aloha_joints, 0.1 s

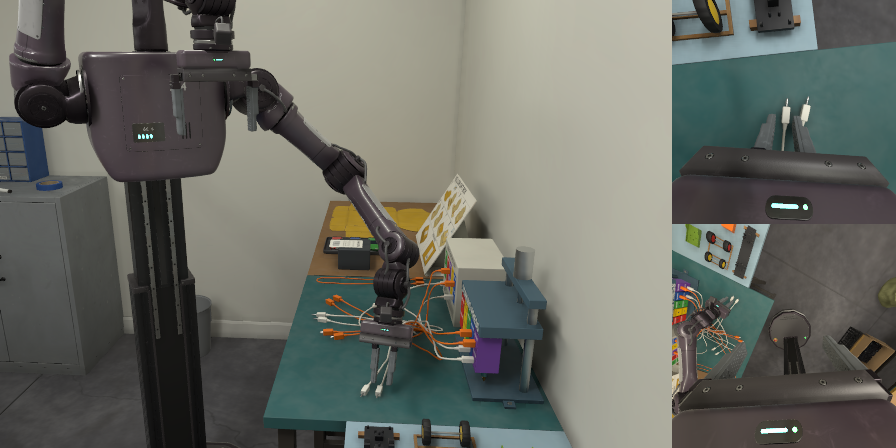R joints 162 -5 -136 92 -26 69 -162, 442 37 591, 0 0 -100, 0 -100 0, 110. L joints 13 48 -31 67 -47 -12 27, 474 360 30, 29 -27 -92, -68 -73 0, 24. Torso joints 921. Base. Camera 1366 -211 706, -85 44 -29, 45 89 0
[0.219, 0.831, -0.544, 1.167, -0.822, -0.205, 0.473, 0.22, 2.824, -0.086, -2.381, 1.606, -0.461, 1.209, -2.825, 1.00, 0.921, 0.000, 0.000, 0.000]

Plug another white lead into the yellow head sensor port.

[0.243, 0.795, -0.564, 1.111, -0.802, -0.205, 0.442, 0.22, 2.825, -0.085, -2.379, 1.608, -0.461, 1.209, -2.824, 1.00, 0.921, 0.000, 0.000, 0.000]
